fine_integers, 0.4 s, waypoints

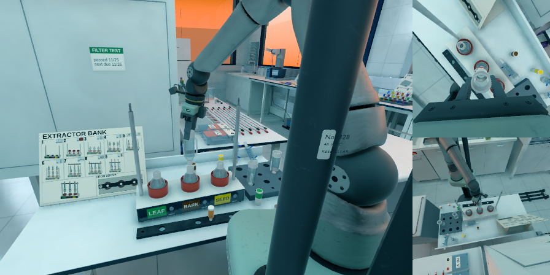R 429 331 304, 5 16 -99, 96 -29 0, 41. Base. Camera -281 272 569, 93 0 -36, 0 -100 1
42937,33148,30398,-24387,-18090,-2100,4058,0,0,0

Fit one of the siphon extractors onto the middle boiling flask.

42917,33020,29682,-24199,-18319,-2086,3020,-2,6,0
